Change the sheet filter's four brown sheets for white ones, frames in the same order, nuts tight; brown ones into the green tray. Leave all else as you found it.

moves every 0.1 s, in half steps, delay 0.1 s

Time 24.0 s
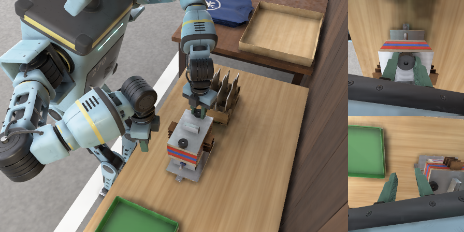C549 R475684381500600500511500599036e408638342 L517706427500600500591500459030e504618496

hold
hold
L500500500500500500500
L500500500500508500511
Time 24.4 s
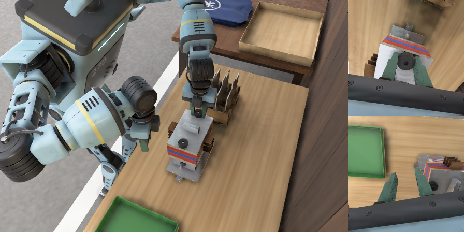C549 R475684381500600500511500599036e408639342 L517706427500600500595500470030e504617495

L500502500500548500500
L500502500500590500500
L500500500500610500500
L502500500500614500500
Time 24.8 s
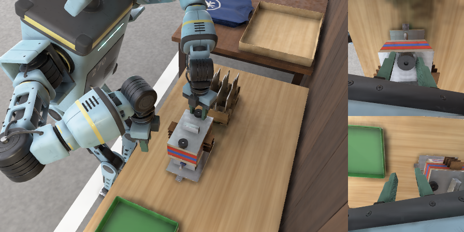C549 R475684381500600500511500599036e408639342 L517706427500600500564500423041e507621497

L500500500500616498500
L500500500500616498500
L500500500500614500500
L502500500500614500500
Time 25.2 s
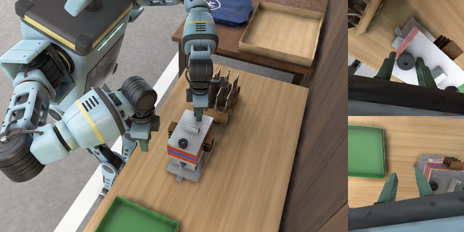C549 R475684381500600500511500599036e408639342 L517706427500600500472500404041e510626500

L502500500500614500500e509516506
L498500500500614500500
L498500500500614500500
L500502500500614498500
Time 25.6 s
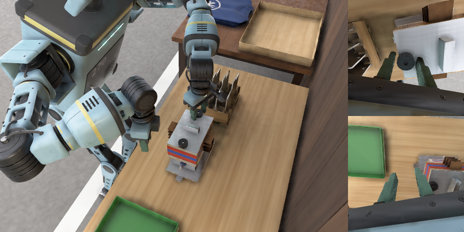C549 R475684381500600500511500599036e408639342 L516706427500600500414500449041e512630501

L502500500500614498500
L500500500500614500500
L500500500500616500500e505514503
L500500500500616500500
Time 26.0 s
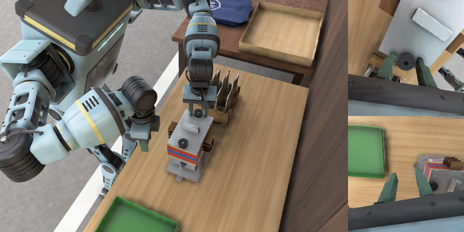C549 R475684381500600500511500599036e408638342 L517706427500600500405500532041e514634503

L500500500500614500500
L500502500500614500500
L500500498500614498500
L500500500500614498500e502506500
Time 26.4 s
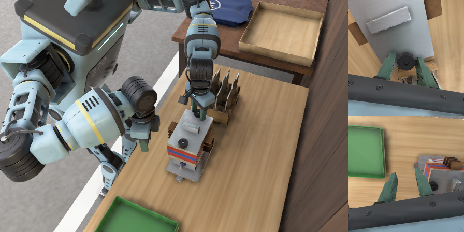C549 R475684381500600500511500599036e408638342 L517706427500600500463500593041e515637503

L500500500500614500500
L500500500502614500500
L500500500500616498500
L500500500500616498500
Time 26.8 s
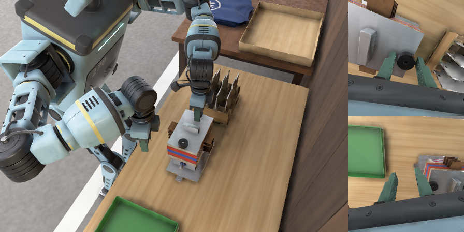C549 R475684381500600500511500599036e408639342 L517706427500600500556500583041e516640504

L500500500500614500500
L500500500500598500483e500504498
L500500500500516500500
L500498500500430500500
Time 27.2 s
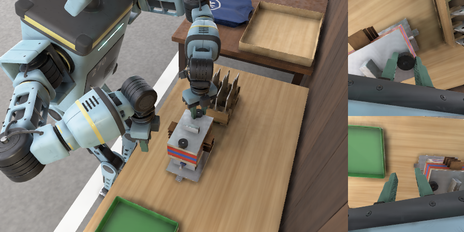C549 R475684381500600500511500599036e408638342 L517706427500600499586501550031e516641504

L500498500500390500500
L500498500500382500500
L500498500500380502492e496484497
L500498500500380502500
